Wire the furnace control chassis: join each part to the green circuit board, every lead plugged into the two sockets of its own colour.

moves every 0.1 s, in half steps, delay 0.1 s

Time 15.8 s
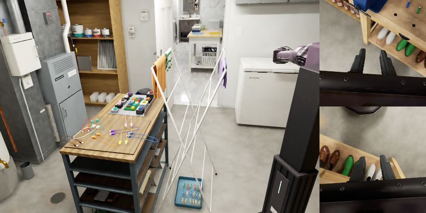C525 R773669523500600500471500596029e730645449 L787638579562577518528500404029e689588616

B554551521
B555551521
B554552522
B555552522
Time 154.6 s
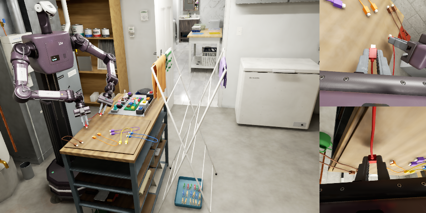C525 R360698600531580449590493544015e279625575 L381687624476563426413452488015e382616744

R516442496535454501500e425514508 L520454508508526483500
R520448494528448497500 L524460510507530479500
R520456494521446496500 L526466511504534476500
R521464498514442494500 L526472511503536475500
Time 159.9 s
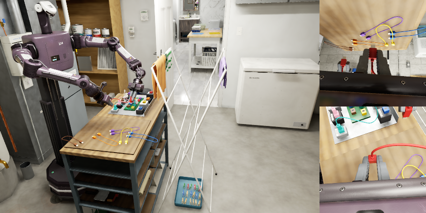C525 R406665613533573560588500452015e311583567 L439666628467573440588500452015e402578713

B499504502
B498512507
B497523512
B495532517
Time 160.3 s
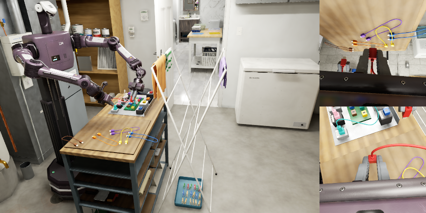C525 R407665617532573561588500453015e313583570 L441666631468574441588500453015e402578716

B494540521
B493546525
B492551528
B490554530
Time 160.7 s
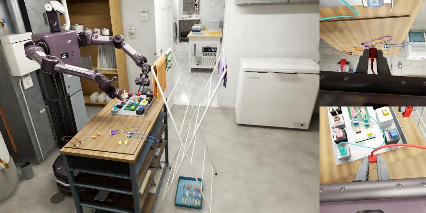C525 R420665644528573562591500459015e327583587 L452666661472573438591500460015e407578739

B490556530
B490556530
B491555530
B491552529
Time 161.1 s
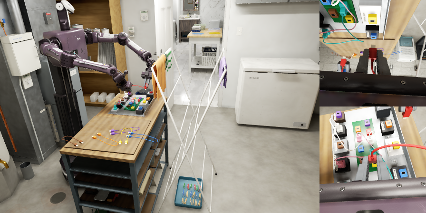C525 R434665685521573565595500469015e349583622 L464666705479573435595500469015e411578782

B492548527
B493542523
B495534518
B496526514
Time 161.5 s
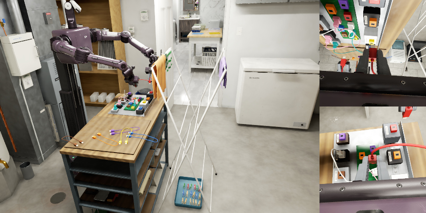C525 R441665714516573566597500476015e361583644 L470666736484573434597500476015e411578809

B497517510
B499508504
hold
hold
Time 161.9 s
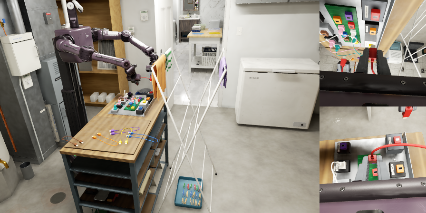C525 R442665720515573566597500477015e363583650 L471666743485573434598500478015e411578815

hold
hold
hold
R497498503 L496496501
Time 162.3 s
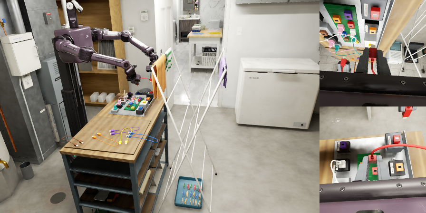C525 R442666720515573567597500477015e363583650 L471666742485574434598500478015e411578815

hold
R496498496
hold
R496504496 L496500499
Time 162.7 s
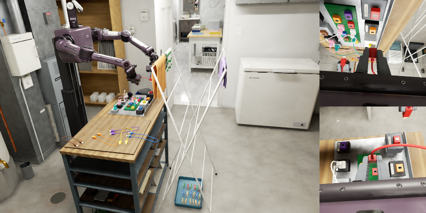C525 R442665720515573566597500477015e363583650 L471666743485573434598500478015e411578815

R496522496 L494506497
R496542496501500499500 L494514494497502500500
R494556494 L496520493
R494564492 L496526490
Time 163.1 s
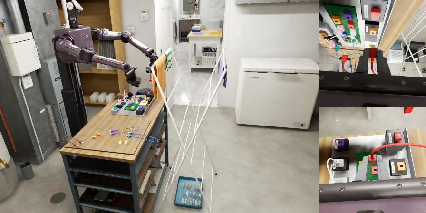C525 R442674719515573567597500477015e364588652 L470669742484573433597500477015e411580813

R494562492501500499500 L494532492499502499500
R494556494 L494534494
R494544497 L494530497
R496528499 L494522500
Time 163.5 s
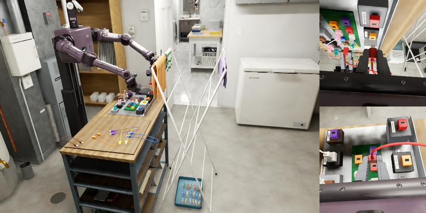C525 R442686718515572568597500478015e364593655 L470675740483572433597500476015e411585810

L494510500
hold
R496498499
hold
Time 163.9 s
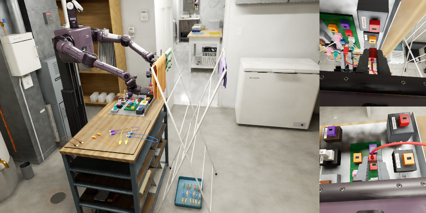C525 R442688718516572567597500477015e364596657 L470678740484572433597500476015e411587808

hold
hold
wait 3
R496514501 L496514501499500501500
R497530503499498499500 L497532503
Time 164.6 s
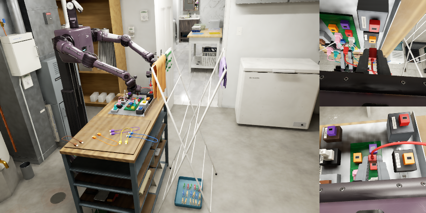C525 R442689718516572567597500477015e365596657 L470678740484572433597500476015e411587808

R497536503 L496538501
R499532501 L497532500
R497526500 L494524500
R494516500 L492514500
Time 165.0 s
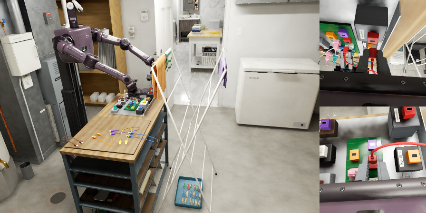C525 R442697718515572567598499478015e366601664 L471687740483571432597500476015e409595801

R494510500 L493508501
R496508499 L493508499
R494508500 L494508500
R494510500 L494510500
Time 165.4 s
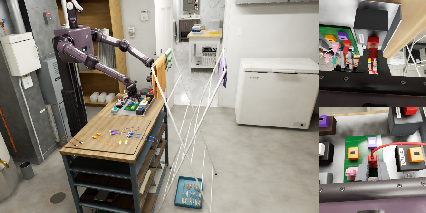C525 R442699718516572567598499478015e366602665 L470688740483571432597500476015e408598799

L494510500501498499500
hold
hold
hold
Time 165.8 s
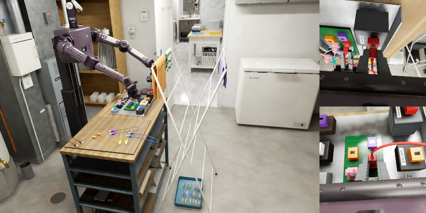C525 R442699718516572567598499478015e366602666 L470689741484571432597500476015e408599799

R494506500501500501500 L496514499
R496504499504500501500 L494522497
R494504500503500500500 L494526497
R496506501 L494524494504498499500
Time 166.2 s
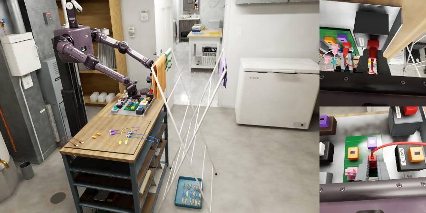C525 R442699718516571569598499478015e366603667 L470690740483571431597500476015e406601796

R497514503499500501500 L494526494507498499500
R497524506496500504500 L494524497
R497530506 L496514499503498500500
R497534506496500504500 L494504500499500501500
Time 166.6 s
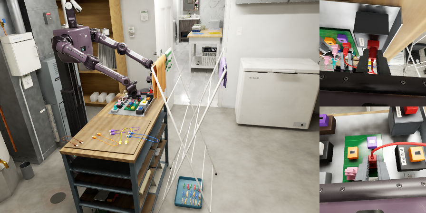C525 R442700718516571568598499479015e366604669 L470690740484572432597500476015e405603793

R497530506 L496502499
R496522504 L496502499499500501500
R496512501497502500500
R494500500500502500500
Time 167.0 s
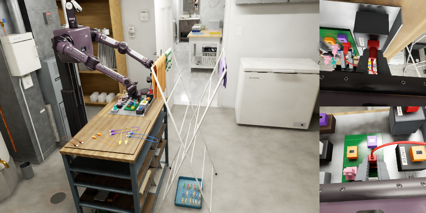C525 R442701718515571569598500479015e366604670 L470690740484571431597500476015e406602795

R494498500
R496496501
hold
hold
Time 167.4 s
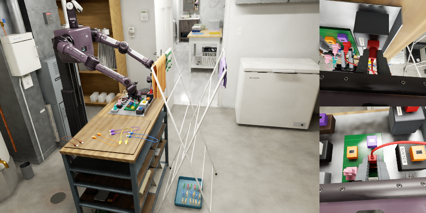C525 R442701718515571568598500478015e366604668 L470690740482570431597501476015e406601796

R496496501501500499500 L496498501
R494494500 L496494501499498499500
hold
hold
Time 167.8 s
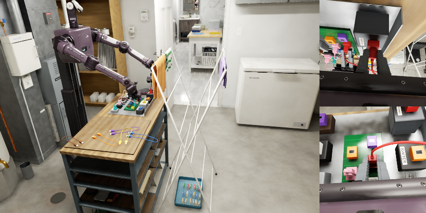C525 R442701718516571568598499478015e366604667 L470690740482570431597501476015e407600798

R496496499 L496496501
R496498499503500500514 L496498501501500499514
L496500501
hold
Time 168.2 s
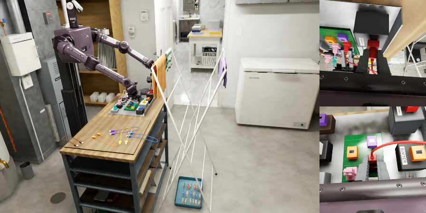C525 R442701718516571569598499478015e366604667 L470690740482570431597501476015e407601797

hold
hold
L494496500499498499500
R494496500 L493492501
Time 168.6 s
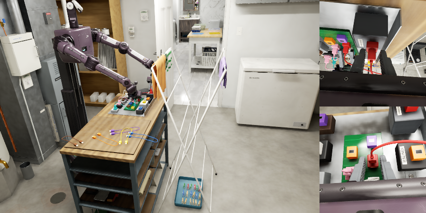C525 R442701718516570569598500478029e366604667 L471691740483570431597500476029e406602796

R493482496 L493482507
R493464490 L493468510
R494442489 L494454511
R491428492 L494444509
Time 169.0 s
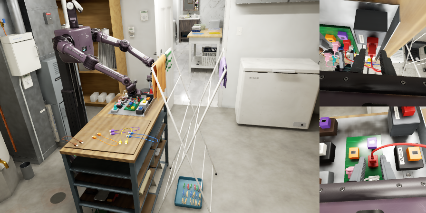C525 R442696717516570569598499478029e365602663 L471687742484570430597500477029e408597801

R494418494 L496438507
R496414496 L496436504
R496412496 L494438503
R496414499 L496440501
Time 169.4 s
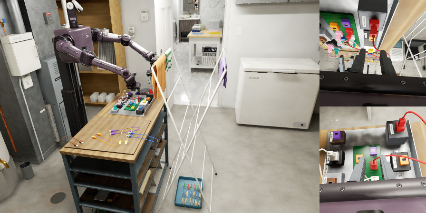C525 R441678716516571569598499478029e363591652 L471674743484570430597500477029e411586811

R496428499 L496450501
R496448499 L497462500
R497472500 L497478500
hold
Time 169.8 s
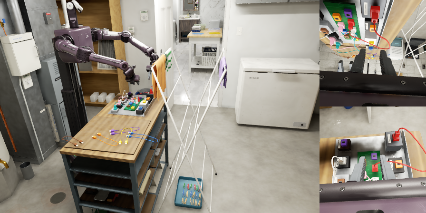C525 R441664715516571569598499478029e361582646 L471664743484570430597500477029e411578816

hold
hold
L494498500
hold
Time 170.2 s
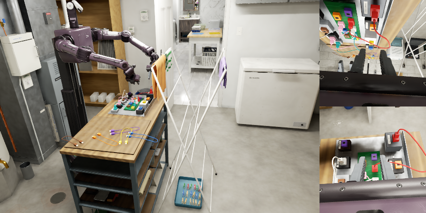C525 R441664716516570569598500478029e361582647 L471664743483570430597500477029e411578816

B500498499
B501493499
B502485498
B504477497
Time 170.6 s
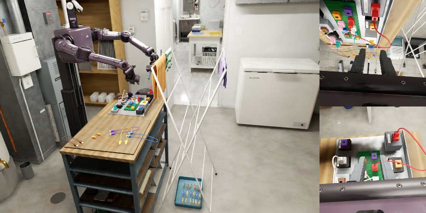C525 R441664714516571569598500478029e360582645 L471664742483570430597500476029e411578815

B505470496
B505464495
B505457494
B507452493
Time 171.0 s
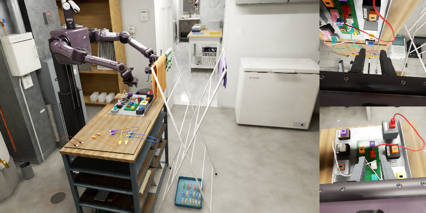C525 R437664694517571569597500476029e355582627 L467664722482570431597500475029e409578795

B508447492
B508443491
B508439491
B509437491
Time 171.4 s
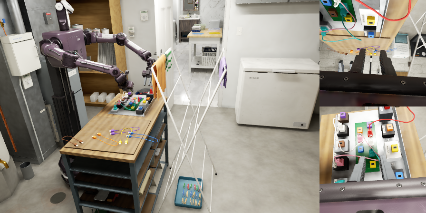C525 R432664670519571568597500474029e350582608 L463664697481570431596500473029e407578775

B509435491
B509434491
B509434491
B509435490
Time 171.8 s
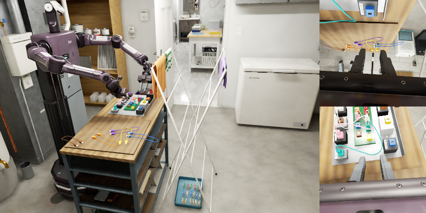C525 R425664638520570568596500472029e341582578 L456664664479570432595500470029e402578744

B509436491
B509438492
B508442492
R489496497 B507447492
